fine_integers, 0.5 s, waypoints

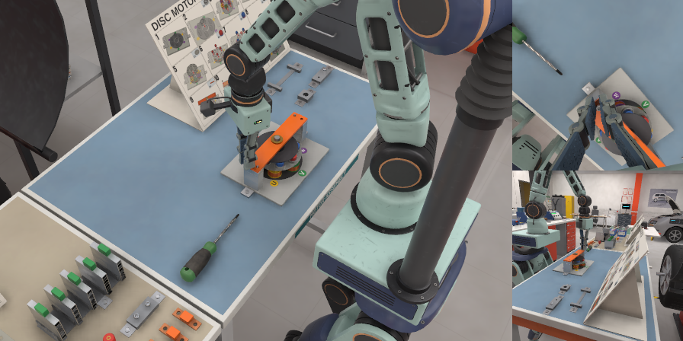R 359 13 96, 0 0 -100, 89 -46 0, 9. Base. Camera -149 731 1039, 37 -55 -75, -82 -57 1
35905,1342,9613,26813,16342,33,907,0,0,0

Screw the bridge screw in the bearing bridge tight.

36328,625,9605,31382,1331,-28,28,-9,-21,1
